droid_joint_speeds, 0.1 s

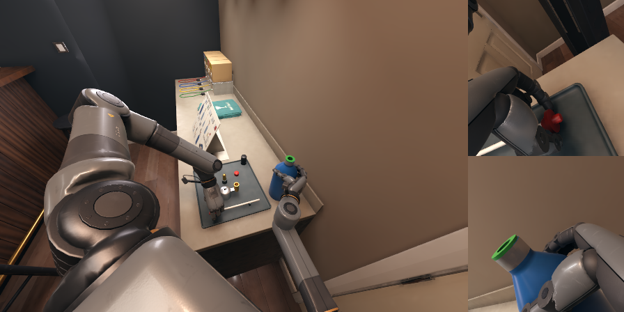R joints 15 2 -46 76 -70 -38 170, 608 114 177, 65 73 -21, 75 -67 1, 83, tips 23 -10 123, 27 84 125, 6 93 124, -17 92 121. L joints 66 86 -109 114 130 -46 -111, 323 309 31, 0 0 -100, 46 89 0, 20, tips 17 -20 123, 26 -69 124, 6 -44 74, -13 -40 66. Torso joints 792. Base. Head 36 44. Camera 111 47 691, 58 42 -70, 58 -81 0

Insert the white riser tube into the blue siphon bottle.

[0.00, 0.00, 0.00, 0.00, 0.00, 0.00, 0.00, 0.29, 0.000, 0.000, 0.000, 0.000, 0.000, 0.000, 0.000, 0.000, 0.000, 0.000, 0.000, 0.000, 0.00, 0.00, 0.00, 0.00, 0.00, 0.00, 0.00, 0.74, 0.000, 0.000, 0.000, 0.000, 0.000, 0.000, 0.000, 0.000, 0.000, 0.000, 0.010, -0.001, 0.000, 0.000, 0.000, 0.00, 0.00, 0.00]
